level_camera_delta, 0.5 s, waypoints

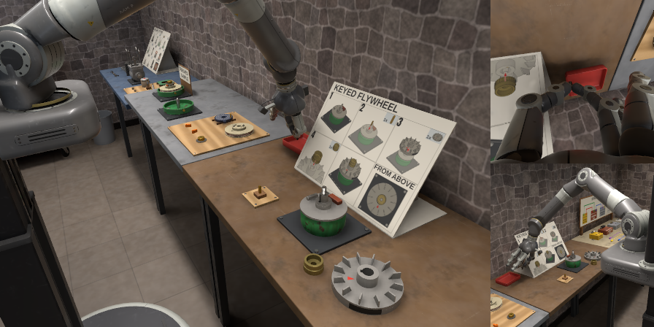R 133 496 1149, 17 94 31, -36 -23 90, 0, tips 0 -14 174, 30 108 170, 0 9 177, -30 94 176. Base. Camera 606, -3 47 88, 100 6 0

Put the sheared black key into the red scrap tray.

R526518576506503494500t500523487i500501500m500463476r500500500 B500500500
